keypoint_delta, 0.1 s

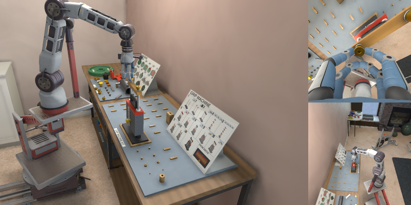R -135 439 1205, 0 100 0, -19 0 -98, 20, tips 18 -18 147, 18 18 146, -18 6 142, -18 -6 143. Base. Camera 798, 2 44 90, 100 -4 0

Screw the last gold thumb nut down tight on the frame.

R504500508509500480492500521t500514494i500480492m500493497r500507497 B500500500
